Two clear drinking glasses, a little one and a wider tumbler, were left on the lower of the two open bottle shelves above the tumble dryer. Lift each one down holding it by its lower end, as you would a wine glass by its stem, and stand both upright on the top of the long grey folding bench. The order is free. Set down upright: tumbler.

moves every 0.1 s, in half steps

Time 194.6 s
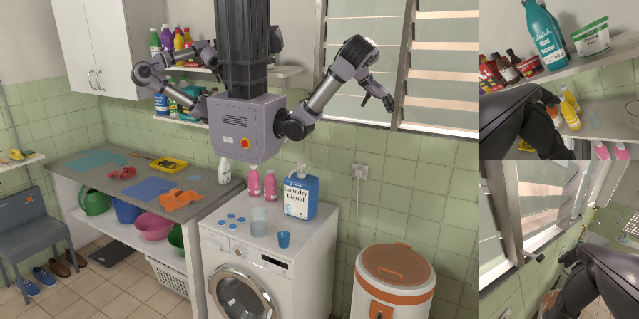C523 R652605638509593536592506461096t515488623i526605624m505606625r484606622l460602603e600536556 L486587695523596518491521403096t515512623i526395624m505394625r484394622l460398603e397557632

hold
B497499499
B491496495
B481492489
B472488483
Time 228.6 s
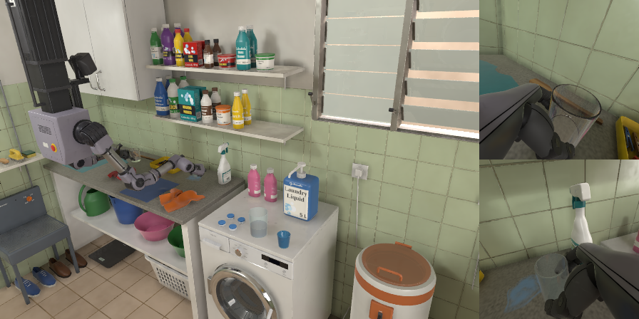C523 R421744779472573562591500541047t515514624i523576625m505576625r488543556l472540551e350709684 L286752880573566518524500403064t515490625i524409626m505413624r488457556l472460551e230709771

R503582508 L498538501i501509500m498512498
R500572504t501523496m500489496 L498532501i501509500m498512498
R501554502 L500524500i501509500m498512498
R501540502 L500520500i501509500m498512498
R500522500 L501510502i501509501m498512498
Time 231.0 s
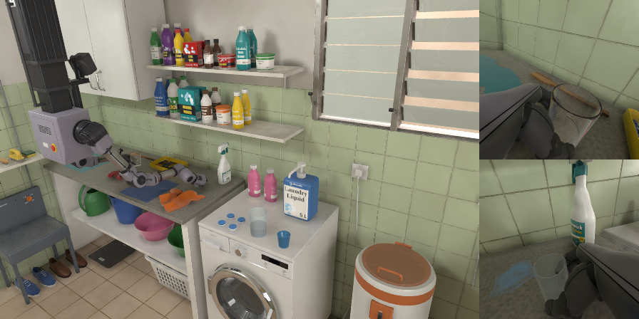C523 R421761780472573562591500541046t515514624i523576625m505576625r488543556l472540551e351708689 L286760881573566519524500403064t515491624i524410626m505414624r488457556l472460551e234708773

Li501509500m498512498
L500498500i501509500m498512498
Rt503523496i499489499m500489498 Li502509500m498512498
Li502508500m498512498
L500500500i502508501m498512499
Rt502522496m500490497 Lt503480498i501508501m499511499
Rt501511499i500495499m500495499 Lt501490500i501504501m499505500
Rt499500500i500500499m500500499 L500502500t499500500i500500499m500501500
R500502500500498500500t500499500i500501500m500501500 L500502500500498500500t500501500m500499500
Li500499500
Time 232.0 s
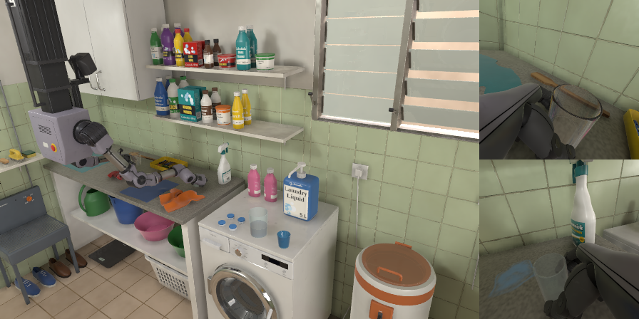C523 R421761780472573562591500542050t516512624i523578626m505577625r488543556l472540551e351708689 L286760881573566519525501403067t515493624i525409625m505412624r488457556l472460551e234708773

R500502500500498500500t500499500i500501500m500501500 L501502497499498498500t501500500m500499500
R498500501500498500500t500499500i500501500m500502500 L500502500499498498500t500501500i500498501m500498500
R500500500500498500500t500495500i501506500m500506500r500500501l500500501 L500500500500498500500t500505500i500495500m500495500r500500501l500500501
R500498500500498500500t499493500i501509500m500510500r500498505l500499504 Lt500511500i501491500m500491501r500501505l500501504
R503492493t499491500i501511500m500511500r500497506l500499504 L493494497500498500500t500512500m500490501r500503506l500501504
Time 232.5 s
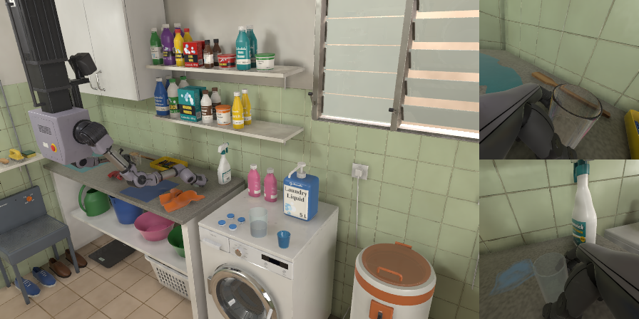C523 R421761780471573562590500543064t515507624i524585626m505585625r488542559l472540553e352707689 L286760881573565520526500404083t515500624i525400626m505405625r488458559l473461554e234708772

R508478483t500490500i501510500m500511500r500498507l500499505 L480482494t500512499i501492498m500490500r500502507l500501505
R512470474t500490500i501510500m500510500r500499505l500499504 L467472490t500510499m500491500r500501505l500501504
R513462468t500489500i501510500m500510501l500499504 L459466488r500500504l500501503
R514460465t500490498i501509499m500511500r500500502l500499503 L459464488l500501502
R511458465t500493499i501507499m500510500 L462462489
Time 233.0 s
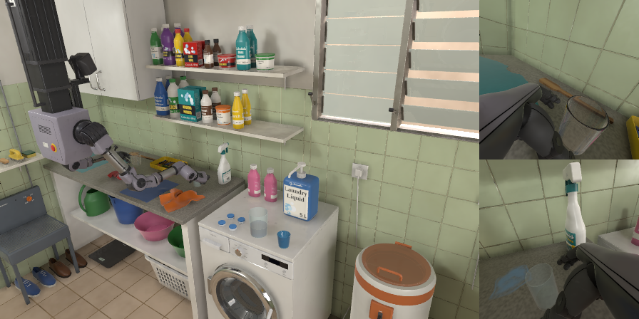C523 R424752772471573561590500543096t515491624i526601625m505602626r489540566l473538559e353709681 L277752878573566521527500404096t515513623i526394624m505394625r489460566l473462559e224710768

R510454460t500496499i501505499 L457456485
R511446453 L448448478
R510440449 L446446475
R507442451 L451448474
R504454462 L461458480
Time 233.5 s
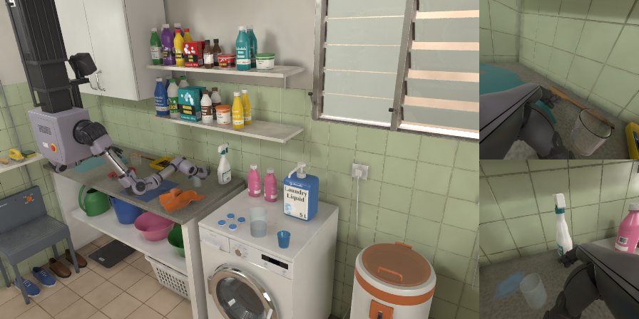C523 R426738760471573562590500543096t515488623i526605624m505607625r489540566l473538560e357709666 L264739872573566521527500404096t515513623i526394624m505394625r489460566l473462559e206710763

R503466475 L473470487
R503482486 L484484494
R503492493
hold
hold
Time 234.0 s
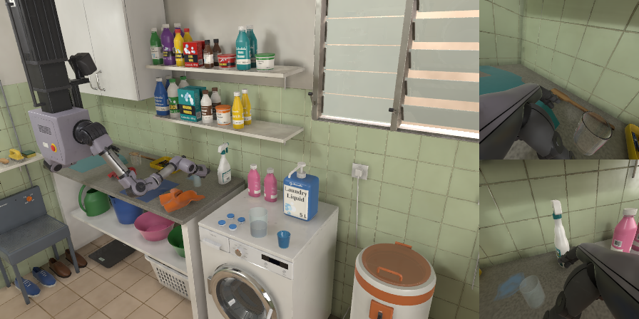C523 R427734757471573561590500543096t515488623i526605624m505607625r489540566l473538560e358707661 L261736871573565520527500404096t515513623i526394624m505394625r489460566l473462559e199708762

hold
hold
hold
hold
hold
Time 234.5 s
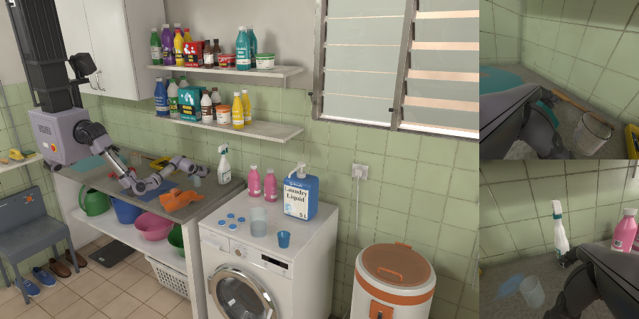C523 R427734757471573562590500543096t515488623i526605624m505607625r489540566l473538560e359707661 L261736871573565520527500404096t515513623i526394624m505394625r489460566l473462559e199708762

hold
hold
hold
hold
hold
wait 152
done
